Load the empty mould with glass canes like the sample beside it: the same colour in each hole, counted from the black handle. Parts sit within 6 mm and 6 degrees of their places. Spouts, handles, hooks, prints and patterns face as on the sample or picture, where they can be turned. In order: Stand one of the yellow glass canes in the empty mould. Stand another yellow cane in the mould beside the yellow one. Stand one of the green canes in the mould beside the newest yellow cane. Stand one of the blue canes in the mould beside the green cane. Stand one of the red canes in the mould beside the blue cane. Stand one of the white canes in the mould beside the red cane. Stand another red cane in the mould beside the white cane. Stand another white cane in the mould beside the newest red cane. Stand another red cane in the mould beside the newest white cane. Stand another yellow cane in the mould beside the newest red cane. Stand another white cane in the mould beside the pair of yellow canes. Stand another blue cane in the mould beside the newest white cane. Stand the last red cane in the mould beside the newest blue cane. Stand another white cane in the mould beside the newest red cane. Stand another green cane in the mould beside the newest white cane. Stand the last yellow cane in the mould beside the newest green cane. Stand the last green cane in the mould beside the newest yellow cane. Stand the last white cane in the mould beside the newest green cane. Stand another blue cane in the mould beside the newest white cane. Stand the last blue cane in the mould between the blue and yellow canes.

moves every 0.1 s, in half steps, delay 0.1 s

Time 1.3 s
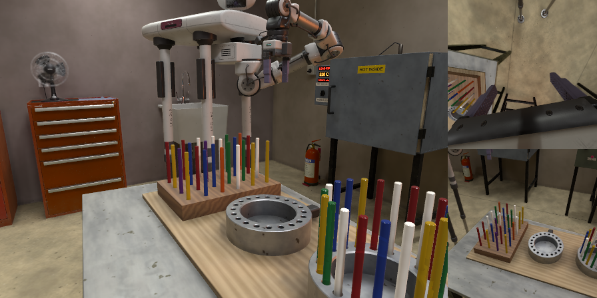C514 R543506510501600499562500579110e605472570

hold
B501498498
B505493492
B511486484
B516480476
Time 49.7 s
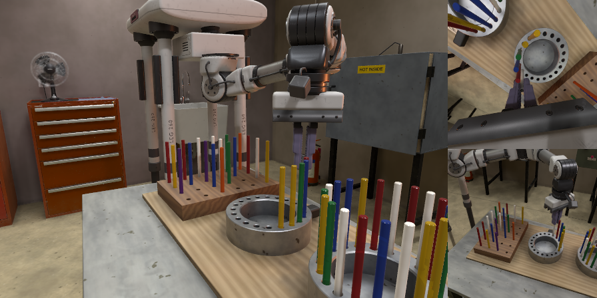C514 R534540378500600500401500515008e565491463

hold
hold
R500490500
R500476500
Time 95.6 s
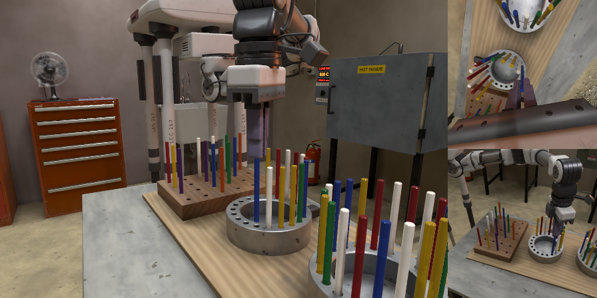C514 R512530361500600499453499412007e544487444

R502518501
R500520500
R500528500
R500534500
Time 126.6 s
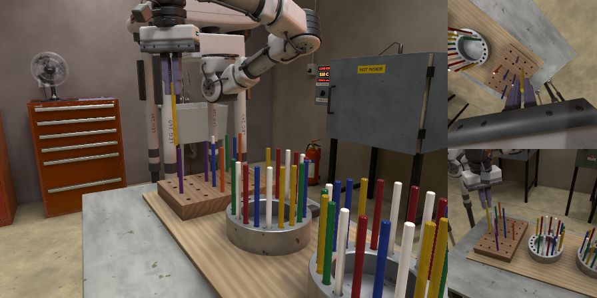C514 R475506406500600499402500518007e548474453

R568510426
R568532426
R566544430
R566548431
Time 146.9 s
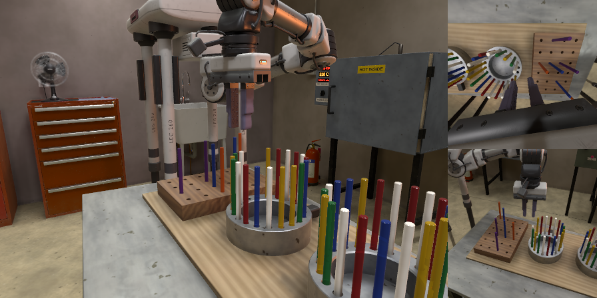C514 R506522395501600499434502575022e564483465

R497516600502522501500e541518553
R497522600502522501500e539520554
R496524598502520501500e532492564
R497526591502520501500e527488564
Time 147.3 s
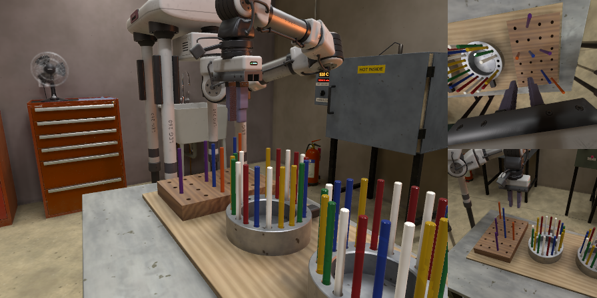C514 R506525416501600498447502585022e572485477

R497532576502516501500e523506549
R497536554502512501500e519518531
R497534530
R498526513
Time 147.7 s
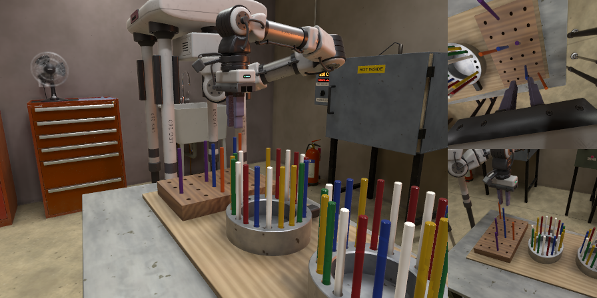C514 R505532431501600499456501590022e576486485

R501514503500502500500
hold
hold
hold
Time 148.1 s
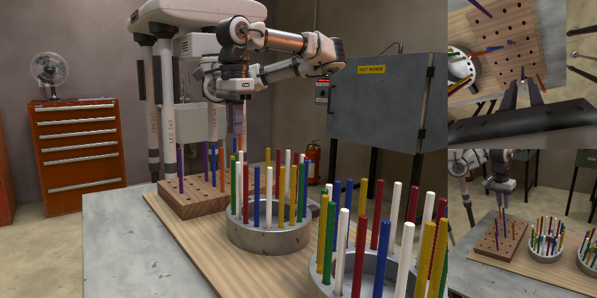C514 R505535431501600499457501590022e577487485

hold
R500518500
R500534500
R500540500
R500534500
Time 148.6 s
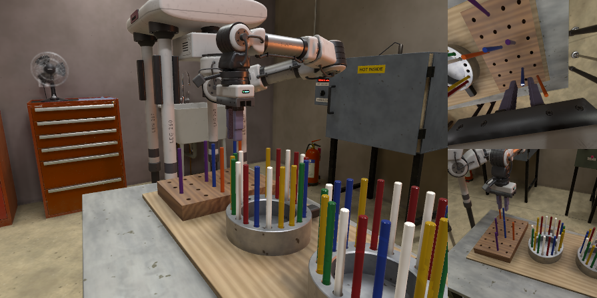C514 R505541431501600499457501590022e577490485

R500520500
hold
hold
R500498500500500500478
hold
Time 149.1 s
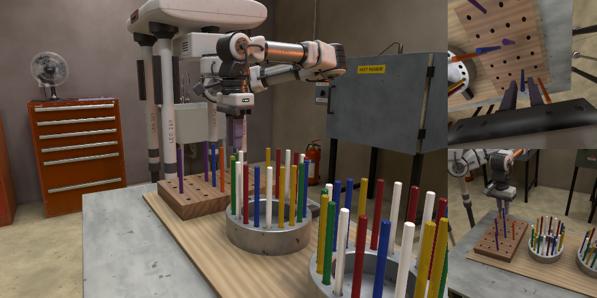C514 R505543431501600499457501590022e577491485

R500500500
hold
hold
hold
R500498500
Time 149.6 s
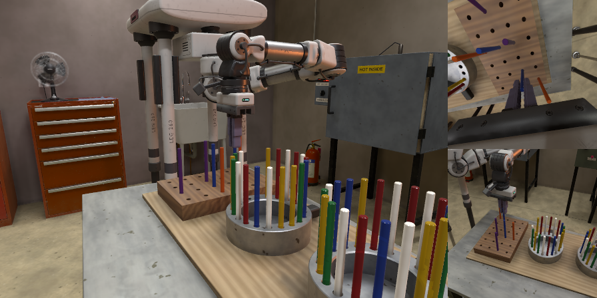C514 R505543431501600499457501590007e577491485

R500484500
R500462500
R500432500
R502412492
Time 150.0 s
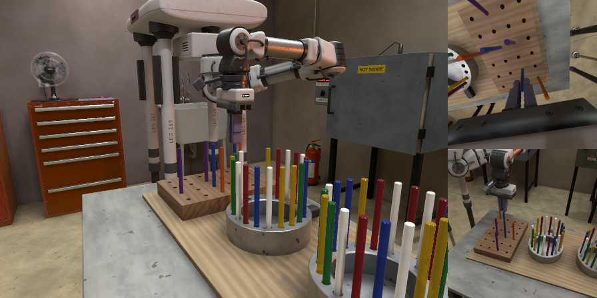C514 R505537431500600499457501590007e577487485

R505422461
R509448425
R512478400
R513498389
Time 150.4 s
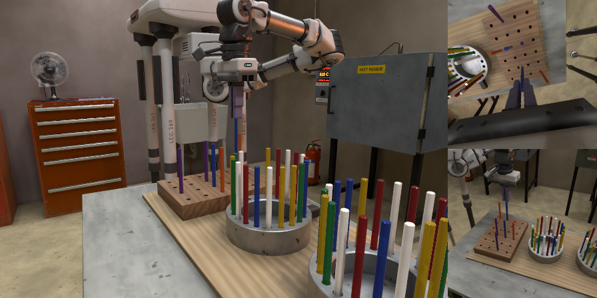C514 R506523420500600500457500590007e572482478

R514506385
R515510388
R512518404
R509528425
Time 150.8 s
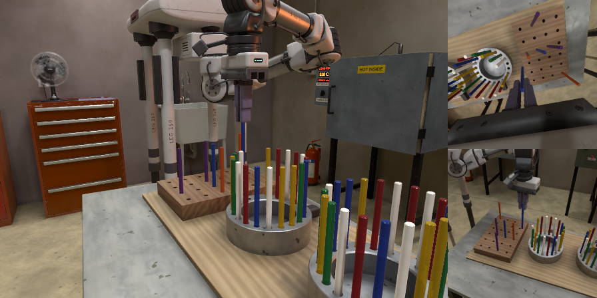C514 R509524397500600500457500590007e564483465

R506530454
R502528481
R500518496
R500508500
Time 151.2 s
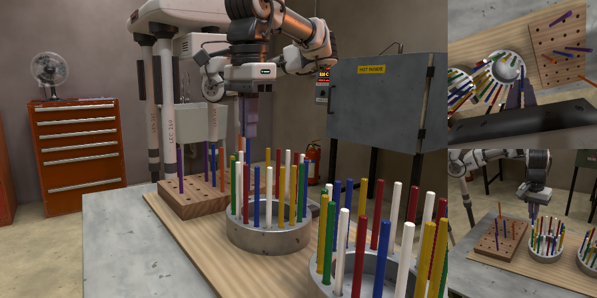C514 R510529389501600499457501590007e562486461

R500502500
hold
hold
R500506500
R503514499
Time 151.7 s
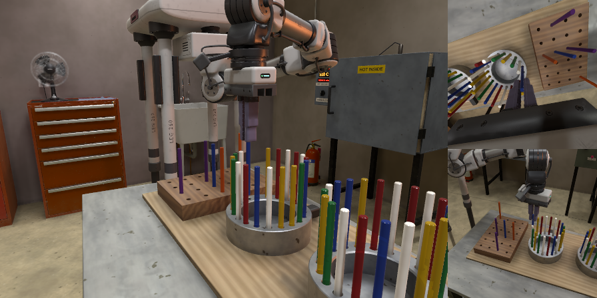C514 R510530389501600499457501590007e562486461

R503520499
R502522501
R500528500
R500534500
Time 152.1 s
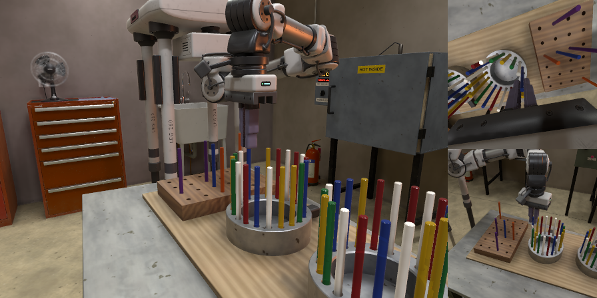C514 R511534389501600499457501590007e563489461

R500532500
R500524500
R499512502
hold
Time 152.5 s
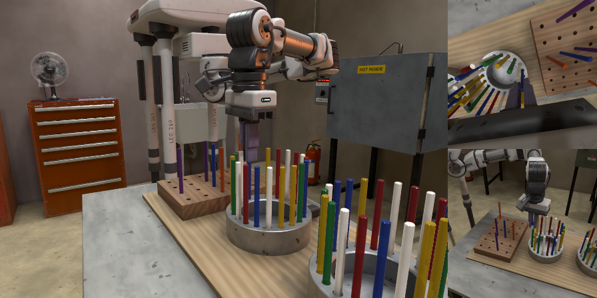C514 R511540389501600499457501590008e564491461

R500502500
hold
R500502500500500500515
hold
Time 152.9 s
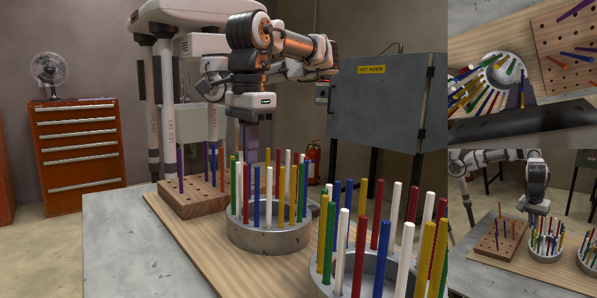C514 R511540389501600499457501590007e564491461

hold
hold
R500498500
R500482500
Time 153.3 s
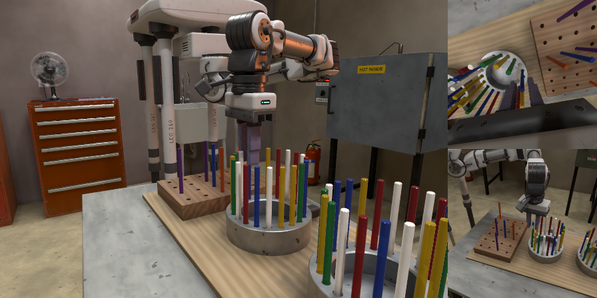C514 R511541389501600499457501590022e564491461

R500464500
R497436501
R493420510
R471440537500506500500
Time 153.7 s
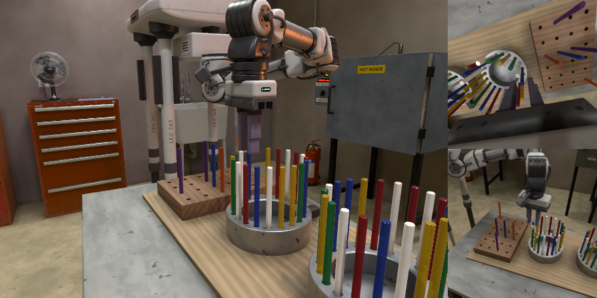C514 R510531389500600499457501590022e562485462

R451474567500516500500
R439502582502526501500e510504511
R439518582502532501500e510514507
R447532570502528501500e509516504
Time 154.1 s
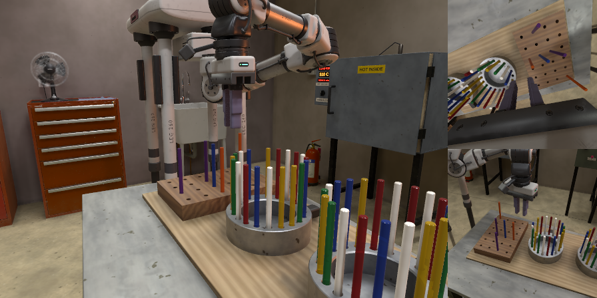C514 R500526403500600499470501595022e564484465

R459538554500520500500e506518501
R477536531502512501500
R491528514502504501500
R498516504
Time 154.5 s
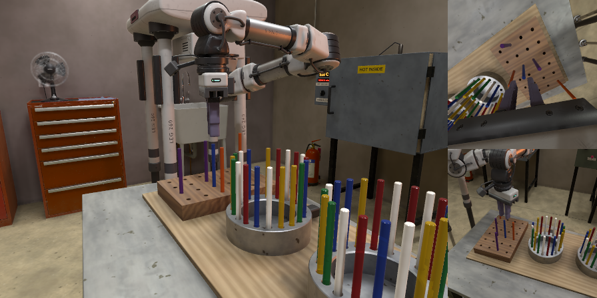C514 R493533413500600499483501598022e565488465

R500506500
hold
hold
hold
R498518499
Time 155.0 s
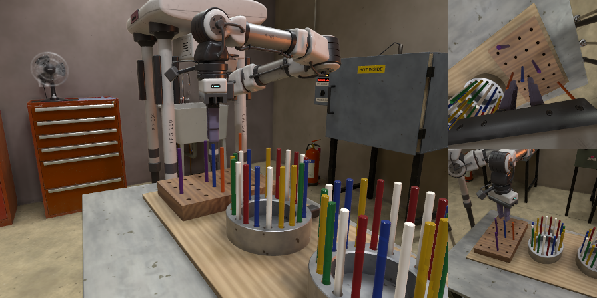C514 R492535413500600499482501598022e566488465

R498534499
R500540500
R500534500
R499520502
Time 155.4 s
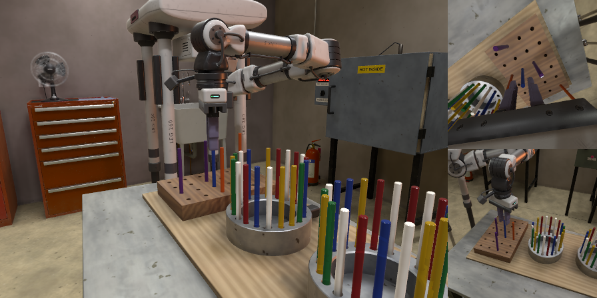C514 R492541413500600499482501598022e566491464

hold
hold
R500500500500500500478
hold
hold
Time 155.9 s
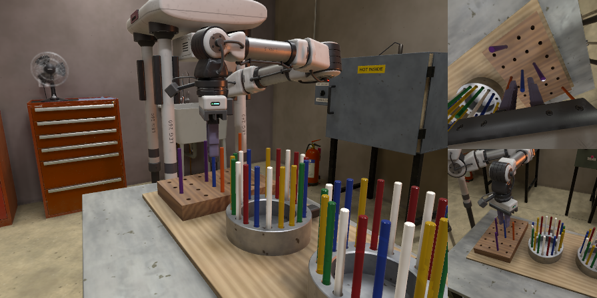C514 R492543413500600499482501598022e566492464

hold
hold
hold
R500496500
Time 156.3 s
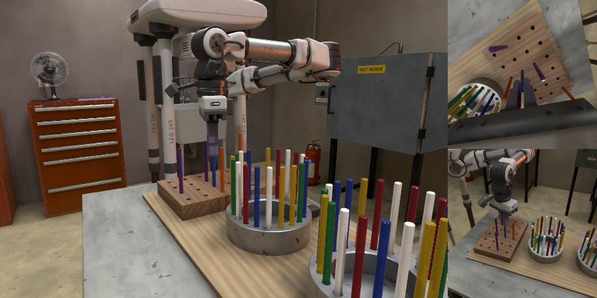C514 R492543413500600499482501598007e566492464

R500484500
R501466498
R501440498
R500416500
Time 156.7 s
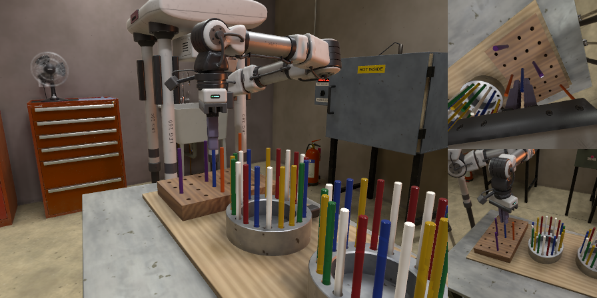C514 R492536413500600499482501598007e566488464

R500402500
R501398498
R508398493
R517406482
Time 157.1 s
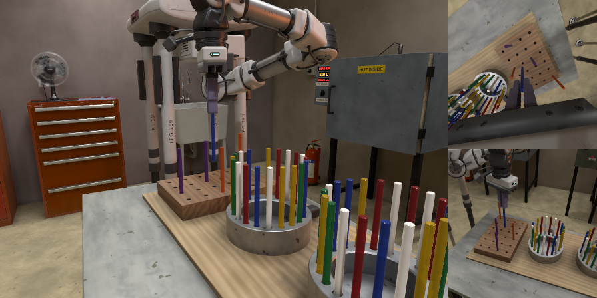C514 R493514412500600499482501598007e562478465

R538438462
R558478443
R567520434
R563548437
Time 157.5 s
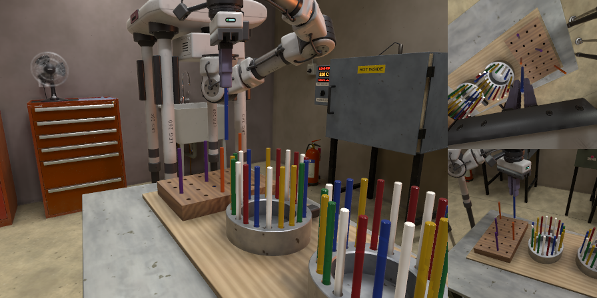C514 R504507402500600500482500598007e562477465

R557568445
R549576452e510518502
R534574465e508508506
R520564481
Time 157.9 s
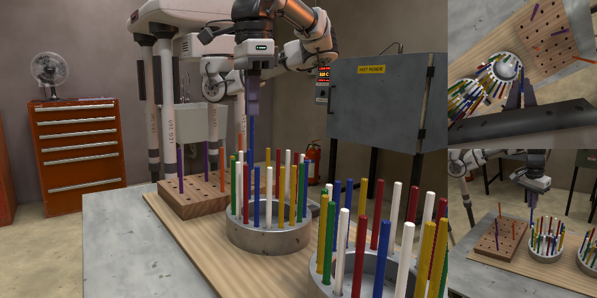C514 R514522392500600500482500598007e563482464

R509550491498500499500
R504532497
R500516500
hold
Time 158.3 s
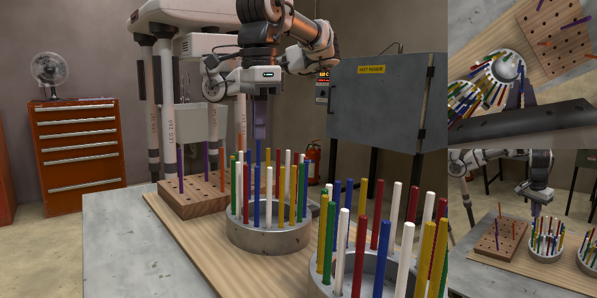C514 R515530390501600499482501598007e565486465

hold
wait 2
R500504500
R499512502
R499518502
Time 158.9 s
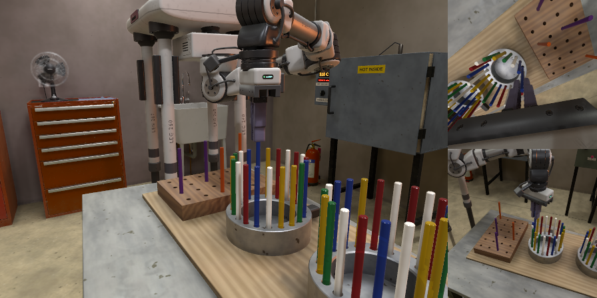C514 R515531390501600499482501598007e565486465

R500520500
R500528500
R500534500
R500532500
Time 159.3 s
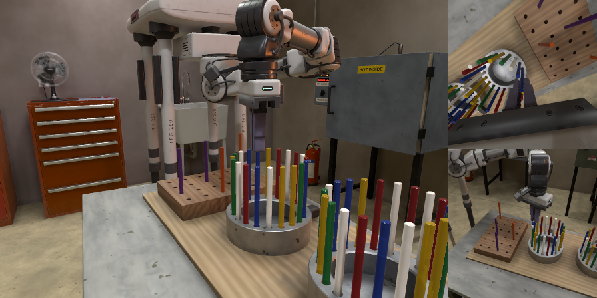C514 R515537391501600499482501598007e566489464

R500524500
R500514500
hold
hold
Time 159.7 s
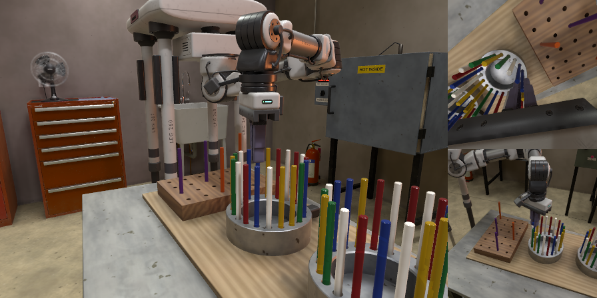C514 R515541391501600499482501598007e566491464

R500500500500500500515
hold
hold
hold
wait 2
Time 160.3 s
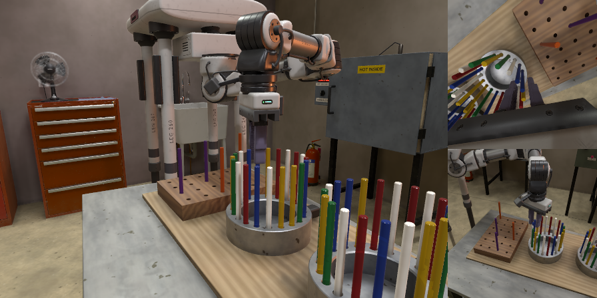C514 R515541391501600499482501598022e566491464

R500496500
R500486500
R500470500
R500444500
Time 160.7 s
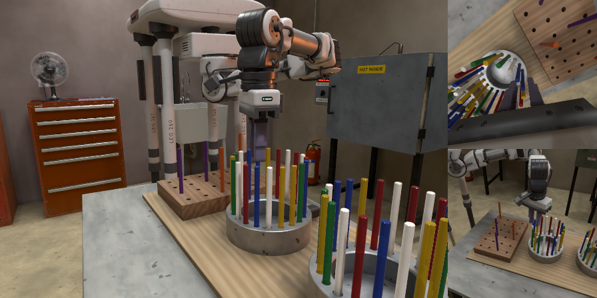C514 R515537390501600499482501598022e566489464

R500422500500500500540
R500410500500500500540
R500410500500500500540
R500420500500500500540
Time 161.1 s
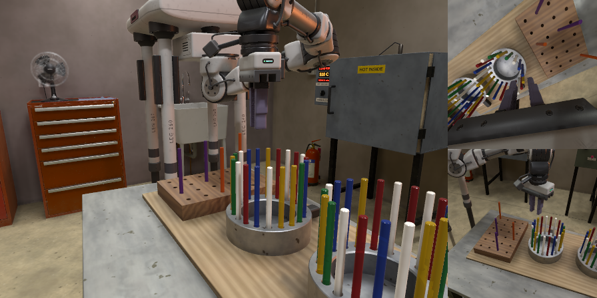C514 R515519391500600499482501598022e563480465

R500434500500500500540
R501454498500500500540
R501472498501500498540
R500486500500500500540
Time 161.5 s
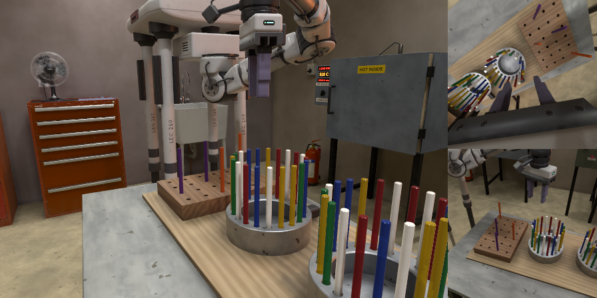C514 R515509390501600499482501598061e560475464

R500494500500500500540
R500500500500500500540
R500502500500500500540
R500502500500500500538
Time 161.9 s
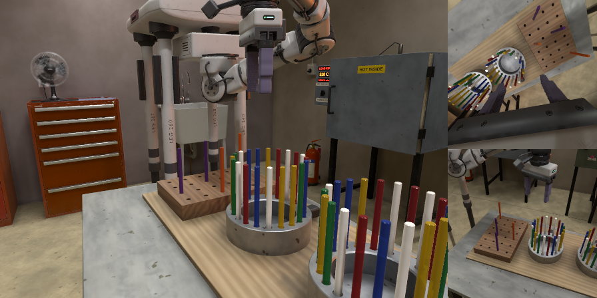C514 R515508391501600499482501598086e560475465

hold
hold
hold
hold
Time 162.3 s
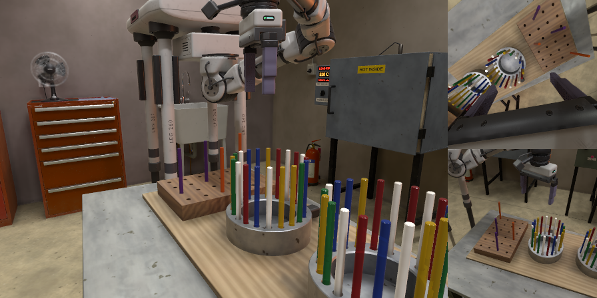C514 R515508391501600499482501598110e560475464

hold
hold
hold
hold
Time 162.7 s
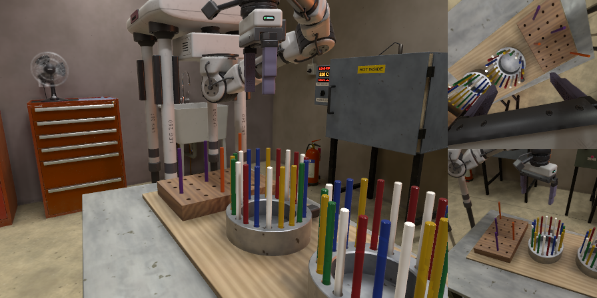C514 R515508391501600499482501598110e560475464

hold
hold
hold
hold
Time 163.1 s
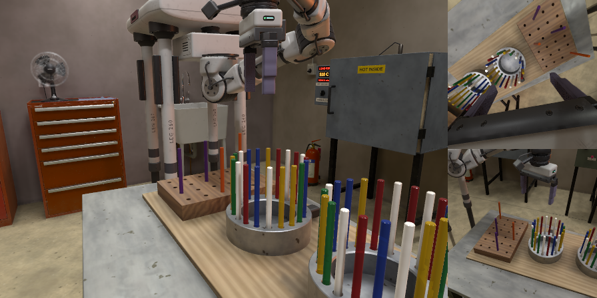C514 R515508391501600499482501598110e560475464

done
